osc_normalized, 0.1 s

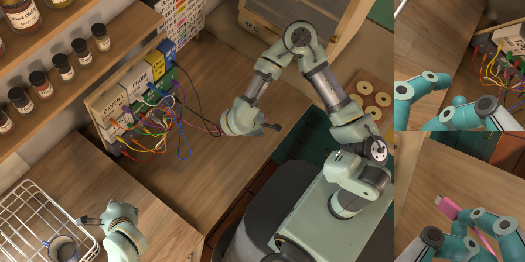R 354 -191 180, -8 -59 -80, 10 80 -60, 13, tips 0 28 102, 6 3 145, -7 4 145. L 485 338 298, 58 -27 -77, 70 -31 64, 29, tips 0 -29 102, 17 -9 146, -17 -9 146. Base. Camera 148 435 1333, 27 -36 -89, -77 -64 2

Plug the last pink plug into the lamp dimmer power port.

[0.036, 0.055, 0.062, 0.006, -0.001, 0.113, 1.00, 0.000, 0.000, 0.000, 0.000, 0.000, 0.000, 0.000, 0.000, 0.000, 0.000, 0.000, 0.000, 0.000, 0.000, 0.000, 0.59, 0.000, 0.000, 0.000, 0.000, 0.000, 0.000, 0.000, 0.000, 0.000, 0.000, 0.000, 0.000]
